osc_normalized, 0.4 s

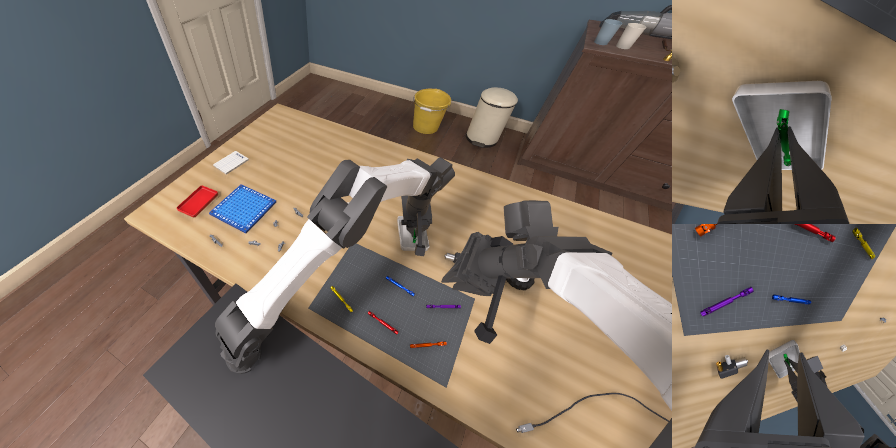R 410 23 159, 21 50 -84, -22 86 46, 28. L 588 167 31, 32 7 -95, -54 83 -12, 8. Camera 16 44 741, 52 36 -78, 58 -82 0

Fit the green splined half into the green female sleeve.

[0.000, 0.000, 0.000, 0.000, 0.000, 0.000, 0.26, 0.009, -0.002, -0.072, -0.003, -0.013, 0.000, 0.93]
